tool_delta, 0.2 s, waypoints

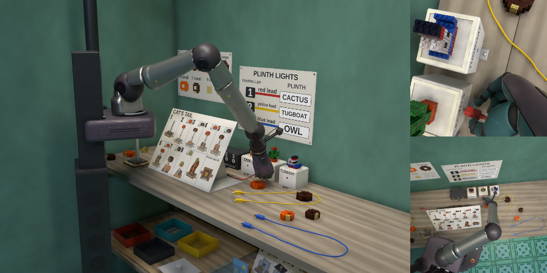R 245 556 1644, -3 58 81, 42 75 -52, 10, tips 13 31 123, 15 68 125, 6 43 70, -10 40 61, -22 41 55. Base. Camera 602, 0 24 97, 100 0 0

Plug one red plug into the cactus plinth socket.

R498502499502498496501t501498501i500497500m500502502r500500502l501498504 B500500500
